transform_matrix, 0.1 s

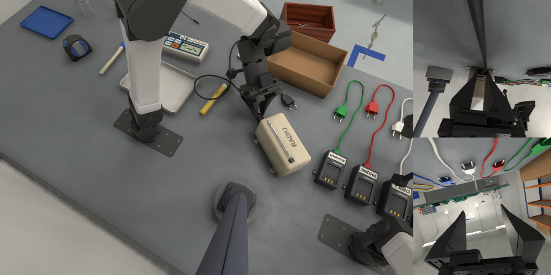R 356 -299 109, 92 12 -38, -11 99 4, 75. L 251 55 26, -45 -58 -68, 78 -62 2, 19. Camera -102 19 590, 35 20 -91, 49 -87 0
right matrix: -0.383 -0.111 0.917 0.356 -0.003 0.993 0.119 -0.299 -0.924 0.043 -0.380 0.109; gripper: 0.075
left matrix: 0.437 0.781 -0.446 0.251 0.520 -0.624 -0.583 0.055 -0.734 0.023 -0.679 0.026; gripper: 0.019

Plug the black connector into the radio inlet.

left matrix: 0.439 0.781 -0.444 0.249 0.520 -0.624 -0.584 0.052 -0.733 0.026 -0.679 0.027; gripper: 0.009
